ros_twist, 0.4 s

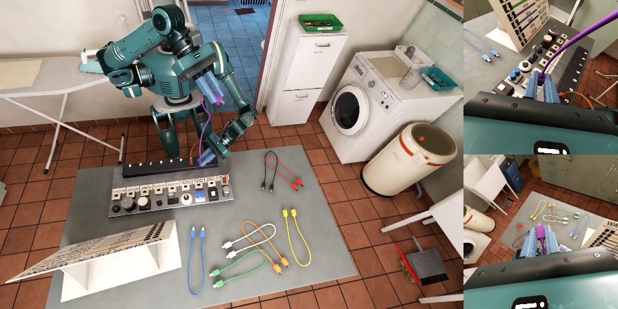R 574 19 561, 64 34 -69, 46 -89 -1, 17. L 518 -21 171, 17 -82 -54, -98 -19 -1, 13. Base. Camera 1017 -146 968, -50 27 -82, 39 92 6

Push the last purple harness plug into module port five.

right_twist: {linear: {x: 0.000, y: 0.000, z: 0.000}, angular: {x: 0.00, y: 0.00, z: 0.00}}
right_gripper: {position: 0.000}
left_twist: {linear: {x: 0.000, y: 0.000, z: 0.000}, angular: {x: 0.00, y: 0.00, z: 0.00}}
left_gripper: {position: 0.000}
cmd_vel: {linear: {x: -0.042, y: -0.019}, angular: {z: -0.246}}
